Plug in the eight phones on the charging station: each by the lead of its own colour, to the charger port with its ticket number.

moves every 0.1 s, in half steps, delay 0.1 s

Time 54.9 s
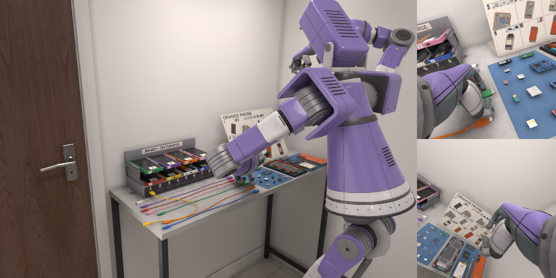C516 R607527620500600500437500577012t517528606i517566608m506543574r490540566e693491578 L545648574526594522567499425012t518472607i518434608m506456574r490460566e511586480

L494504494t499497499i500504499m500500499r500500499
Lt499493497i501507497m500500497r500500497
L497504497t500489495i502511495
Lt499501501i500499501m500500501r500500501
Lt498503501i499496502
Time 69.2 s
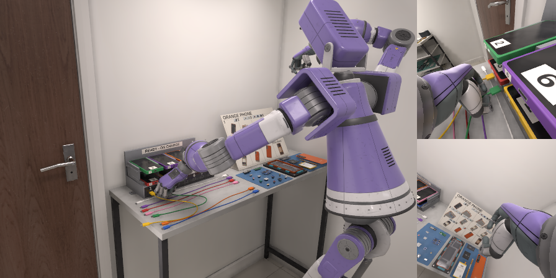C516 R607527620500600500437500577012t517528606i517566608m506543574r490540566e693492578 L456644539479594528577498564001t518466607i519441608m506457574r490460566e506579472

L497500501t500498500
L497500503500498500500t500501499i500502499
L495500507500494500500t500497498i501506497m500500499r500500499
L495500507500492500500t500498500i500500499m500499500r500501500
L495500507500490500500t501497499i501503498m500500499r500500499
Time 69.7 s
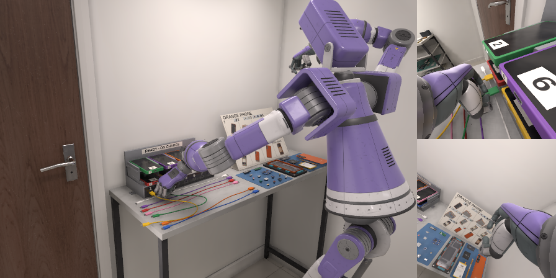C516 R607527619500600500437500577012t517528606i517566608m506543574r490540566e693492578 L455645540478594527575498567000t517464606i519445607m506457573r490460566e507579475

L492500510500488500500t501499501i500497501m500500501r500500501
L492500512500488500500t501499501
L488498515500488500500i499498501
L488498517502488501500
L489498513500490500500t505499501
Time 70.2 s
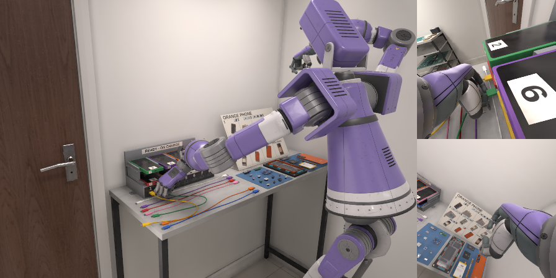C516 R607527619500600500437500577012t517528606i517566608m506543574r490540566e693492578 L454645541476594524568498574000t513464606i518442608m507457574r490460566e508581481

hold
L490500509t508498501
L490500509t509498500i500502499
Lt510498500
L490498511502498501500t508498499i501503498r500500499
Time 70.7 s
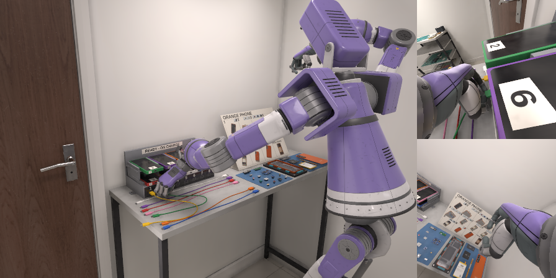C516 R607527619500600500437500577012t517528606i517566608m506543574r490540566e693492578 L454645541475594523565499576000t512463606i518442608m507457574r490460566e508581482

L487498513502496501500t506496498i501505497m500500498r500500497
L487498514t507492496i502509495m500500497
L487498514500498500500t507489495i502511494m500500497r500500497
Lm500500497r500500497
Lm500500497r500500497
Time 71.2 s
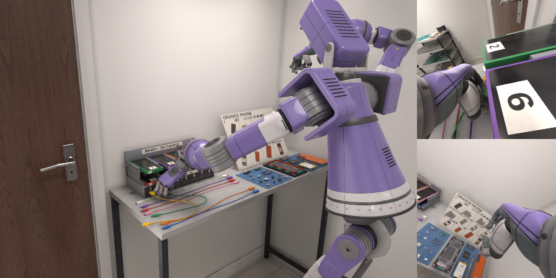C516 R607526619500600500437500577012t517528606i517566608m506543574r490540566e693492578 L453645541474594523564499577000t510461603i519444607m507457571r490460562e508581483

Lt508492498m500500497r500500497
L494498511502504501500t507493498i501508496
L497498508500510500500t506500501i500501498m500500501r500500502
L499500504500516500500t505508502i499493500m500500502r500500505
L502500501500518500500t505511504i499491501r500500506e491488476
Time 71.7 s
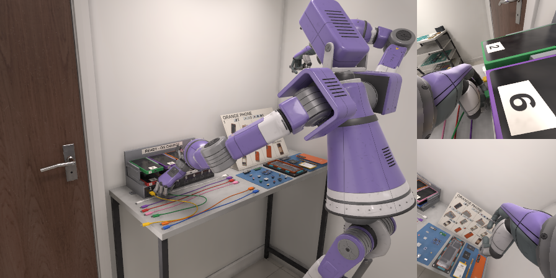C516 R607527619500600500437500577012t517528606i517566608m506543574r490540566e693492578 L453644541475594524567499574000t511461604i519443607m507457569r490460561e508581480

L503500499500514500500t506512504i499491501m500500502
Lt507511504m500500502
L500500500t504505500i499496500m500500504
Lt501500499
Lt499498499i500498501
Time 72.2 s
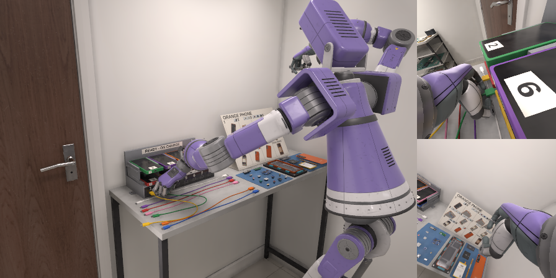C516 R607527620500600500437500577012t517528606i517566608m506543574r490540566e693492578 L454644541477594526573499569015t519475607i517433607m507457573r490460566e507579478

L501490496501502498500
L509470493500506500500t499499500
L521460488500512500500
L534466486500524500500i500501500
L546474490500534500500i500502500
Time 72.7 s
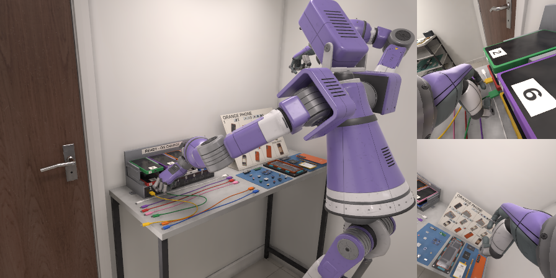C516 R607527620500600500437500577012t517528606i517566608m506543574r490540566e693492578 L458638539480594529579499561013t517473607i517432608m507457574r490460566e505576469

L549480498500538500500
L551484507501538498500
L553488518501538498500
L557492526498538499500
L556496534498536499500
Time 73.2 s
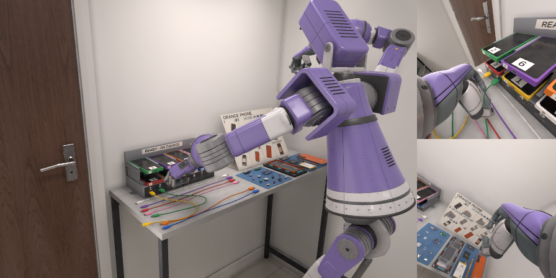C516 R607527619500600500437500577012t517528606i517566608m506543574r490540566e693492578 L471634541490594533595499533012t517473607i517434608m507457574r490460566e505572460

L558496541500536500500e497496501
L559498544501538498500e498496506
L559496544501538498500e499500508
L559498544500538500500e499504510
L559498544500538500500
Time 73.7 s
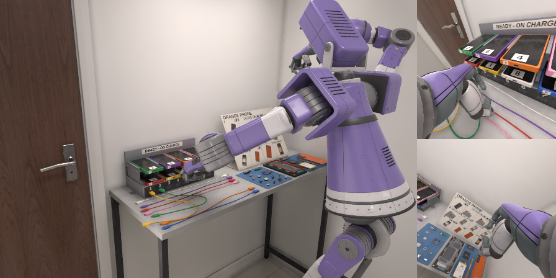C516 R607527619500600500437500577012t517528606i517566608m506543574r490540566e693492578 L488633552502594534600498499012t517473607i517434608m507457574r490460566e504572462

L559496544503536499500
L561496544503538499500
L561498544500538500500
L558498546500538500500
L558500546500538500500e498502529
